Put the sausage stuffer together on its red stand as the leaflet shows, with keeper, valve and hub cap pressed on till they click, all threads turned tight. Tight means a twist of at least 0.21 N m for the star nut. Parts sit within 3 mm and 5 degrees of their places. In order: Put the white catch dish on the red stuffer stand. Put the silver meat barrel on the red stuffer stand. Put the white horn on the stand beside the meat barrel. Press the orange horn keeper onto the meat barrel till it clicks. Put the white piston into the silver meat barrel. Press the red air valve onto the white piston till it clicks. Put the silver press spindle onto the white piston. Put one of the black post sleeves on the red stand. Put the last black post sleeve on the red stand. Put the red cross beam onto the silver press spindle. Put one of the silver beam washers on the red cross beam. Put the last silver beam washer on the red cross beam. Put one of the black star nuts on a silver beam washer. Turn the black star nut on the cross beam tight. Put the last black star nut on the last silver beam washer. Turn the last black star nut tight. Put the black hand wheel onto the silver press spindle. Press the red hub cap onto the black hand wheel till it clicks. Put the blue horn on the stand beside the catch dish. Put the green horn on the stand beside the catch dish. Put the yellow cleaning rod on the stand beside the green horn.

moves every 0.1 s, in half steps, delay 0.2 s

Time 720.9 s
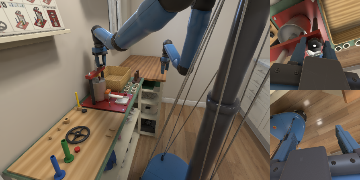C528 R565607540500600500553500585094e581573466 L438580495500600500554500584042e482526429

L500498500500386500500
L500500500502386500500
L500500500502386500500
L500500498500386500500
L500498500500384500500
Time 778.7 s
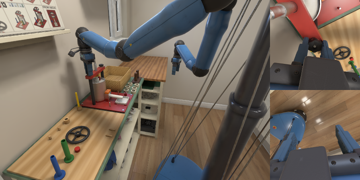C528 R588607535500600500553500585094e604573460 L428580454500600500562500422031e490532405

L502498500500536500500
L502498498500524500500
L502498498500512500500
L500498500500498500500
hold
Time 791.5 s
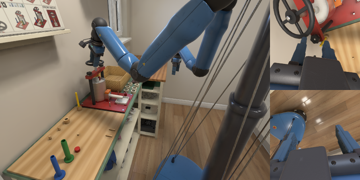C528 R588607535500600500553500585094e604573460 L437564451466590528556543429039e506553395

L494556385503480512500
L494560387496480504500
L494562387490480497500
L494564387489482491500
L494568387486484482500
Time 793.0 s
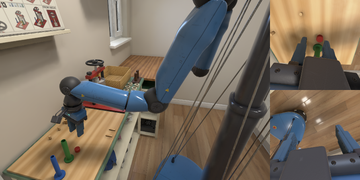C528 R588607535500600500553500585094e604573460 L434617364492600501587508452039e519568360

L500522484499498492500
L501508494
hold
hold
hold
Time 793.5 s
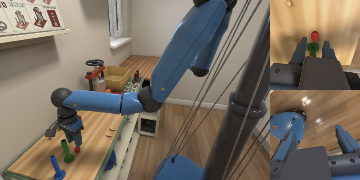C528 R588607535500600500553500585094e604573460 L434624359500600500588500453039e514566358

L500514500
L500528500
L500536500
L500536500
L500530500
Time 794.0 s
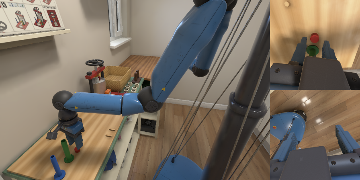C528 R588607535500600500553500585094e604573460 L434628359500600500588500453039e514566358

L500522500
L500512500
L500504500500500502461
hold
hold
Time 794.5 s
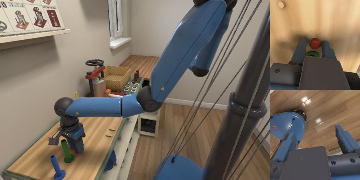C528 R588607535500600500553500585094e604573460 L434635359500600500588500453039e513566358

hold
hold
hold
L500496500
L500478502500500502500
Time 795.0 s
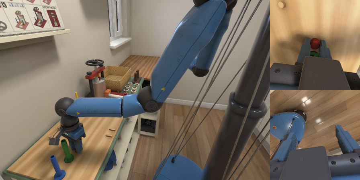C528 R588607535500600500553500585094e604573460 L434635359499600500588500453023e514566358

L499456506502500504500
L496438522501500512500
L494428540502500522500
L491420561503500528500
L487414581505500533500
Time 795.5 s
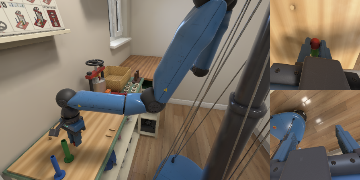C528 R588607534500600500553500585094e604573460 L433624362492600500588507453023e517567358

L486416591509502533500
L486418597513502534500
L487420601515502532500
L487422603517502530500
L491424604518502522500
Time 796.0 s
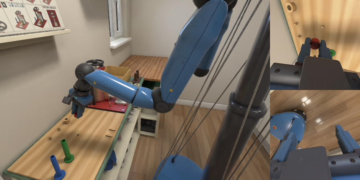C528 R588607535500600500553500585094e604573460 L430599388460591509580539455023e527570364

L493426606518504516500
L495430608517504510500
L496434608516504502500
L498436608513504493500
L500438609508504485500
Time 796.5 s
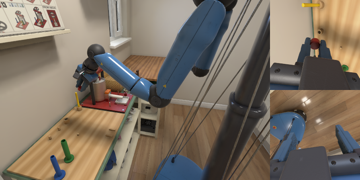C528 R588607535500600500553500585094e604573460 L428581414449583522573556460023e524569369

L503442607500504478500
L507444607495504473500
L509446608487502468500
L509450606482502464500
L512458598480502466500
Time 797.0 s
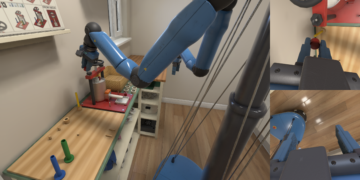C528 R588607535500600500553500585094e604573460 L429565444466591525581542458023e506557388

L513464588479500470500
L512474576482500476500
L511482566486500482500
L509494549487500487500
L509500533491500489500
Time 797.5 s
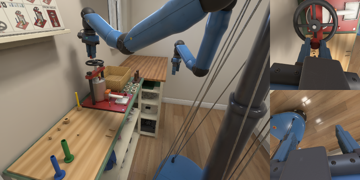C528 R588607535500600500553500585094e604573460 L432556469493600506588509453023e491526412

L504504515495500493500
L502502504
hold
hold
hold
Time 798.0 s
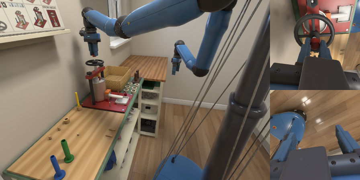C528 R588607535500600500553500585094e604573460 L433556475500600500588500453023e489510419

hold
L498510498
L496520498
L496524498
L498520498
L500518500
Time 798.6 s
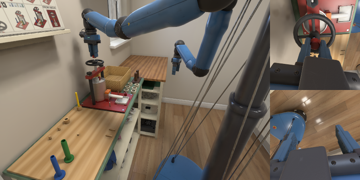C528 R588607535500600500553500585094e604573460 L433558475500600500588500453023e489511419

L500516500
L500518500
L500522500
L500522498
L502526498
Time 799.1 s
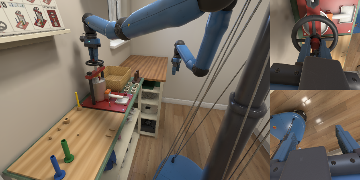C528 R588607535500600500553500585094e604573460 L433563475500600500588500453023e489512419

L500528500500500500500
hold
hold
L498514500
L498502498498500498511
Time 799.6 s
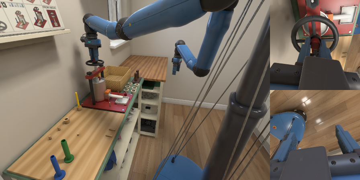C528 R588607534500600500553500585094e604573460 L433563475499600501588502453023e489512419

L498500498
hold
L502498498
hold
hold
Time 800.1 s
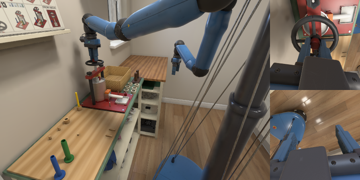C528 R588607535500600500553500585094e604573460 L433563475500600500588500453023e489512418

L500498500
L498482498502500500500
L497466492504500502500
L495474469505498507500
L492494445509496509500
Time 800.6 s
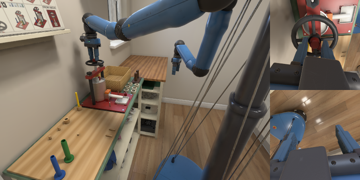C528 R588607535500600500553500585094e604573460 L433562475500600501588501453034e489513418

L490510423513492511500
L489516412516490516500
L488524402518488518500
L488530390520484520500
L488532384520480520500
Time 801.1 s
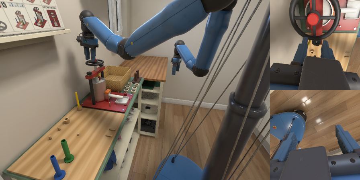C528 R588607535500600500553500585094e604573460 L430560459489599511590514458034e493534406

L491534380518478520500
L491536380516478518500
L491536380515478514500
L493536381513476509500
L495540379510474505500
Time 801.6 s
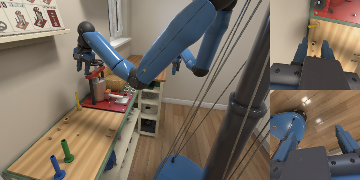C528 R588607535500600500553500585094e604573460 L427569428468592524591537480034e505558382

L495540379506476499500
L497540379505478494500
L499542379503478490500
L501542379503478486500
L503542380502480482500
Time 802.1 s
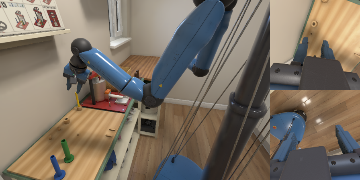C528 R588607535500600500553500585094e604573460 L426579395460588524591540504034e517567365

L505544380502484478500
L505544380503486476500
L505544382503486474500
L504542386505488476500
L505538394504492478500
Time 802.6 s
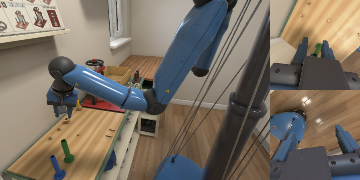C528 R588607535500600500553500585094e604573460 L426591361472594521595523521034e516567355

L506534406504496482500
L504530422503496486500
L502526440501496490500
L500520458501498494500
L501512474500500496500
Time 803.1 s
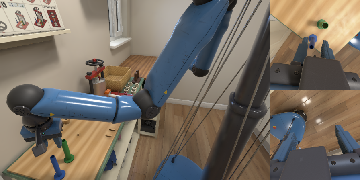C528 R588607534500600500553500585094e604573460 L428603332490596525596503529034e507562343

hold
L500500498
hold
hold
L501516506
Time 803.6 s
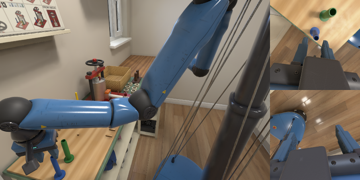C528 R588607535500600500553500585094e604573460 L428605328492596525596500529034e506560341

L501532510
L499542512
L497544512
L497538510
L499526506
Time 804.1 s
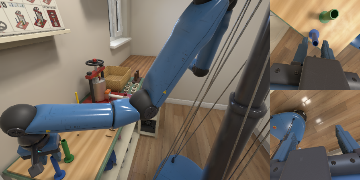C528 R588607535500600500553500585094e604573460 L427612330492596525596500529034e507561342

L500512502
L500504502498500500466
L500500500
hold
hold
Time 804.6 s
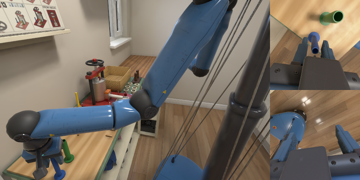C528 R588607535500600500553500585094e604573460 L427617331492597524596500529034e507561343

hold
hold
L502496500
L504482502
L512468505
L532470520
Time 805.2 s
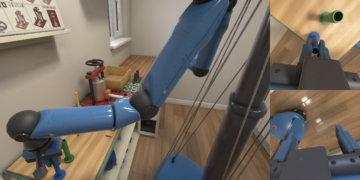C528 R588607535500600500553500585094e604573460 L427617331492597524596500529018e507562343

L552480540
L561486565
L565488585
L560490601
L553492610
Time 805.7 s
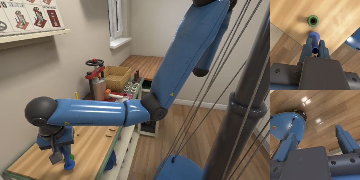C528 R588607534500600500553500585094e604573460 L437611339492597524596501529018e517567348

L542492615
L536492616
L529494620
L523494621
L517492623
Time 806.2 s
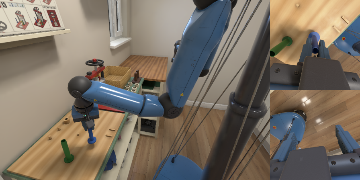C528 R588607535500600500553500585094e604573460 L451608369492597523596501529018e532572357

L515494624
L511494626
L507494625
L505494623
L503494623
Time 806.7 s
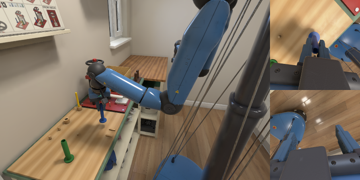C528 R588607535500600500553500585094e604573460 L456606406492597524596501529018e532571365

L502494617
L501496607502500500500
L498498592
L498500576
L498502556
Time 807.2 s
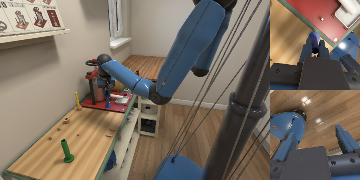C528 R588607535500600500553500585094e604573460 L457605434493597524596500529018e525568375

L500502538
L500500520
hold
hold
hold
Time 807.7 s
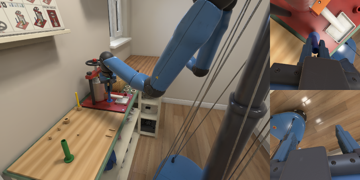C528 R588607535500600500553500585094e604573460 L457606448493597524596500529018e521565383

hold
L500500500
L500504498
L500508498
L500510498
L500510498
L500512498
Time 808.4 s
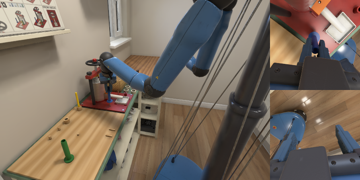C528 R588607535500600500553500585094e604573460 L457607448492597525596500529018e521565382

L500512500
L500510500
L500510500
L500510500
L500510500
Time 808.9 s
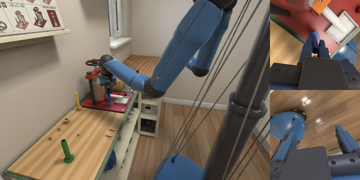C528 R588607535500600500553500585094e604573460 L457610448492597525596500529018e521565382

L502512500
L502512498
L500510498
L500510500
L500510500
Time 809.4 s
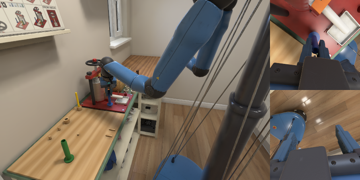C528 R588607535500600500553500585094e604573460 L457613448492597525596500529018e522566382

L500510500
L500510500
L500510500
L500510500
hold
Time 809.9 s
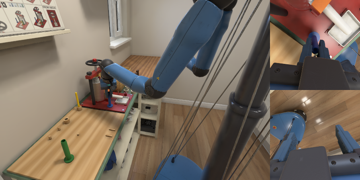C528 R588607535500600500553500585094e604573460 L457616448493597525596500529018e522566381

hold
L500502498500500500510
L500502498500500500509
hold
hold
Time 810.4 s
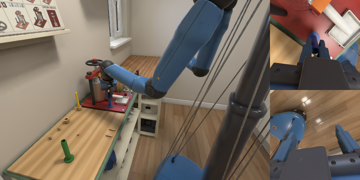C528 R588607535500600500553500585094e604573460 L457617448492597525596500529018e522566381

hold
hold
L502492498
L503472494
L503454488
L502446482500500502500
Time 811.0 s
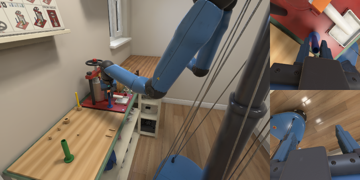C528 R588607535500600500553500585094e604573460 L457617447492597525596500529027e522566381

L499452472502500502510
L489468451504500504500
L480484425504498504500
L472492402505498507500
L468494388505500509500
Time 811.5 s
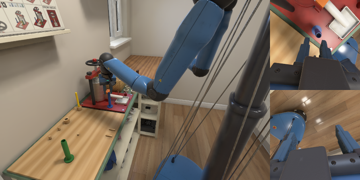C528 R588607535500600500553500585094e604573460 L457605440490596526596502529028e524568377

L464494382503500508500
L463494379499498508500
L463496377497498506500
L465496378498500504500
L465496378496500502500
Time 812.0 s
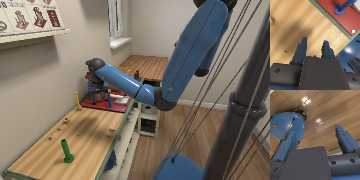C528 R588607534500600500553500585094e604573460 L447603407482594529595508530037e529571364

L465498376494498497500
L465498376495500493500
L467498378495500493500
L468500384495500491500
L473502397497500492500
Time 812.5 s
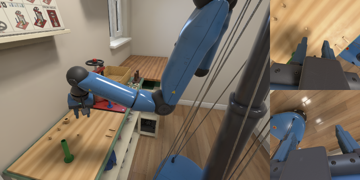C528 R588607535500600500553500585094e604573460 L438602376483595527595508530037e524570358

L475504413497500492500
L479508429499502494500
L485510448498502496500
L491510467498500496500
L496504485
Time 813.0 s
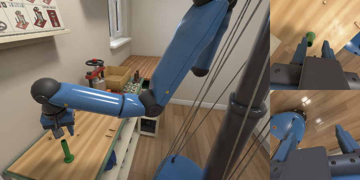C528 R588607535500600500553500585094e604573460 L431603350490596525596502529037e513565350

hold
hold
L499516506
L497532510
L497542512
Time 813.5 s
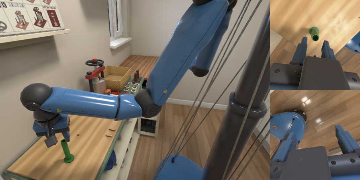C528 R588607535500600500553500585094e604573460 L430605345492597525596500529037e510564348

L497546512
L499540510
L499526506
L500512504
L500504502500500500463
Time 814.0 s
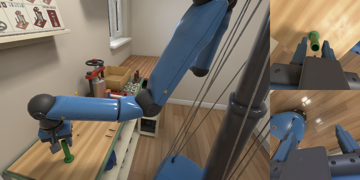C528 R588607535500600500553500585094e604573460 L429615348493597525596500529037e511565350

hold
hold
hold
hold
hold
